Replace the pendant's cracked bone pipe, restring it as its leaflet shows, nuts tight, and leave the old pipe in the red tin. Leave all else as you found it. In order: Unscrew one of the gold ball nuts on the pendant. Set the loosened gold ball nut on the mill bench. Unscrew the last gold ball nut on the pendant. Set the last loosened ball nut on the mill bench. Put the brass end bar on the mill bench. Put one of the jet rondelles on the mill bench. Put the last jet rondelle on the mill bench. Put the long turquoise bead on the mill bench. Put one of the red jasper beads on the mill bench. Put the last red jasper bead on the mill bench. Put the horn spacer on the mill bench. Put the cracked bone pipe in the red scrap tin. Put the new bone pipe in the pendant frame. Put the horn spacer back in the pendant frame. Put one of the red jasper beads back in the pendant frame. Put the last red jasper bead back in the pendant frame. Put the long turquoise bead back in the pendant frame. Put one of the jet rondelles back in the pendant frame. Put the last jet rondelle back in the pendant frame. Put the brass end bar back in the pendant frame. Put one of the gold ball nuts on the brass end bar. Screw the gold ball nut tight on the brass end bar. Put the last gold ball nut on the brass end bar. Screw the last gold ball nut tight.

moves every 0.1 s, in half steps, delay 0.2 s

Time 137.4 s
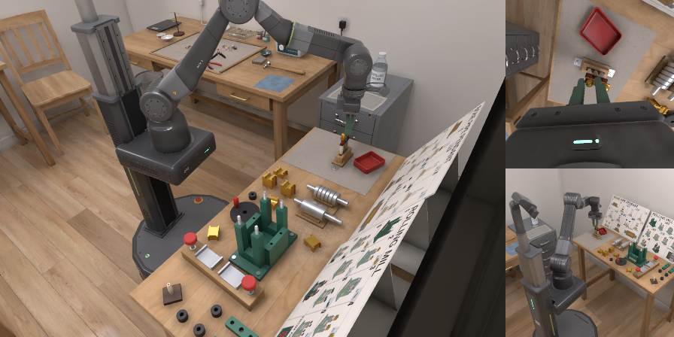C540 R567665484500600500465500406020e487567509

R497498500500608500500
R497498500500610500500
R499498499500610500500
R499498499500610500500
R497498500500610500500
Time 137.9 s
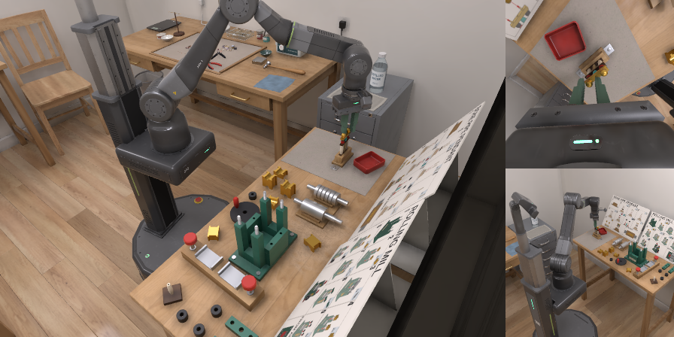C540 R567665485500600500402500483020e487567509

R497498500499610499500
R497498500499610499500
R497498500500610500500
R499498499500610500500
R499498499500602500500
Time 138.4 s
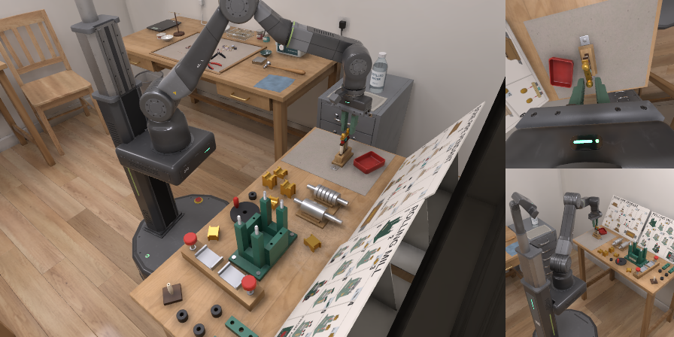C540 R567665485500600500436500577020e487567510

R497498500500564500500
hold
hold
hold
R499498499500500500481
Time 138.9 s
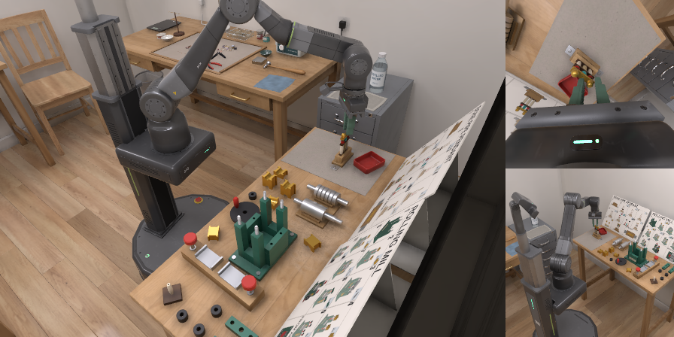C540 R567665485500600500490500599020e487567509

hold
hold
R497498500
hold
hold
R497498500501474499500
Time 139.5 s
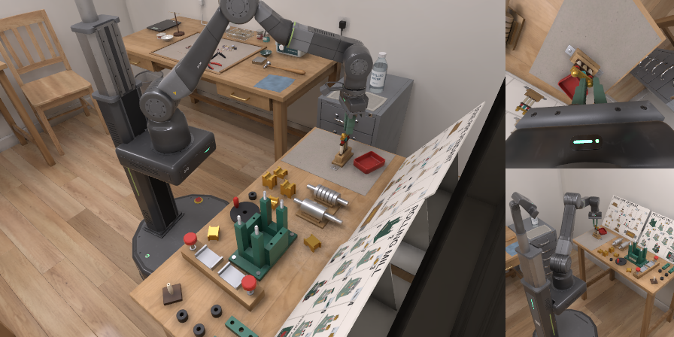C540 R567665484500600500490500600012e487567509

R497498500501430499500
R497498500500400500500
R497498500500392500500
R497498500500392500500
R497498500500390500500
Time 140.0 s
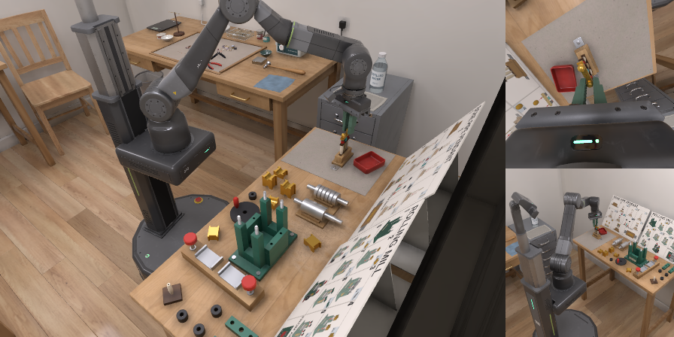C540 R567665484500600500431500572012e487567510

R497498500501390501500
R497498500501390501500
R497498500500390500500
R497498500500390500500
R497498500500390500500
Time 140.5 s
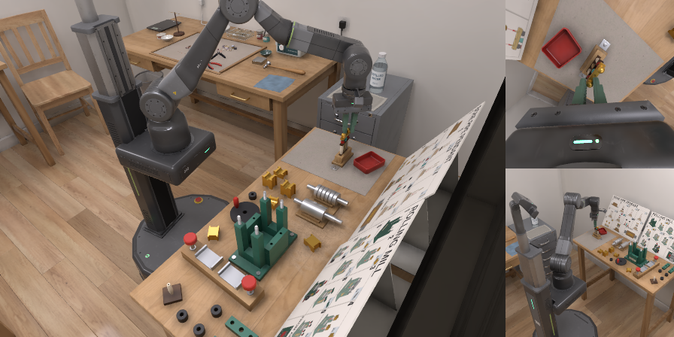C540 R567665485500600500401500487012e487567509

R499498499500390500500
R499498499500390500500
R497498500500390500500
R497498500500390500500
R497498500500390500500
